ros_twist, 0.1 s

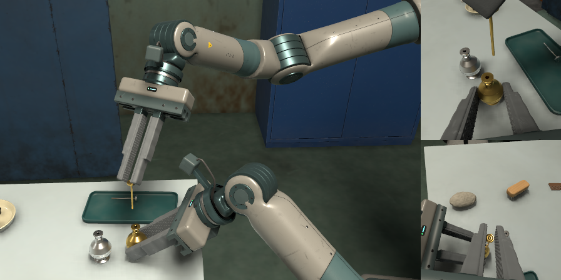R 726 293 165, 17 70 -69, 97 -22 1, 14. L 716 308 22, 76 -8 -64, -11 -99 0, 40. Camera 512 904 634, 11 -84 -53, -99 -13 1

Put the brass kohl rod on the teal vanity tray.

right_twist: {linear: {x: 0.022, y: -0.063, z: -0.046}, angular: {x: 0.29, y: -0.23, z: -0.64}}
right_gripper: {position: 0.009}
left_twist: {linear: {x: 0.000, y: 0.000, z: 0.000}, angular: {x: 0.00, y: 0.00, z: 0.00}}
left_gripper: {position: 0.032}
